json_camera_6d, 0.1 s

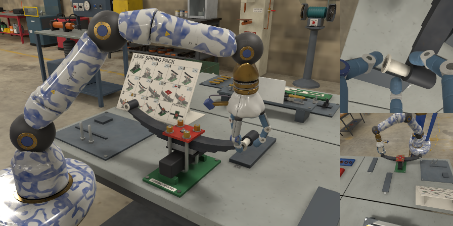R 198 77 825, 9 89 45, 60 -41 68, 42, tips 0 -30 146, 25 14 146, -25 14 146. Base. Camera 1441, -2 -93 -38
{"arm": {"position": [0.198, 0.077, 0.825], "rotation": [-0.793, -0.210, 0.572, 0.602, -0.412, 0.684], "gripper": 0.042, "thumb": [0.000, -0.030, 0.146], "index": [0.025, 0.014, 0.146], "middle": [-0.025, 0.014, 0.146]}, "base": [0.000, 0.000, 0.000]}

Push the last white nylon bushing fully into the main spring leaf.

{"arm": {"position": [0.199, 0.075, 0.825], "rotation": [-0.795, -0.210, 0.570, 0.600, -0.412, 0.685], "gripper": 0.042, "thumb": [0.000, -0.030, 0.146], "index": [0.025, 0.015, 0.146], "middle": [-0.025, 0.014, 0.146]}, "base": [0.000, 0.000, 0.000]}
